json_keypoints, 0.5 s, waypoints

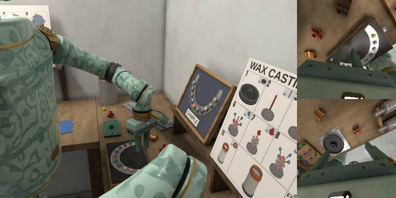R 456 -342 962, 0 0 -100, -8 -100 0, 110. L 409 137 893, 0 -1 -100, -70 -71 0, 27. Base. Camera 417 -594 1394, 2 92 -39, 100 -1 1
{"right": {"points": [455.9, -341.5, 1081.8, 460.7, -276.7, 961.8, 451.0, -406.3, 961.8]}, "left": {"points": [408.6, 138.4, 1012.7, 392.7, 120.4, 892.8, 425.7, 154.0, 892.6]}, "base": [0.0, 0.0, 0.000]}

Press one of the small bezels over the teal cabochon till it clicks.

{"right": {"points": [455.9, -341.4, 1082.1, 460.8, -276.7, 962.0, 451.0, -406.4, 962.2]}, "left": {"points": [436.3, 331.8, 1012.8, 413.4, 323.7, 892.9, 458.1, 338.4, 892.6]}, "base": [0.1, 0.1, 0.000]}
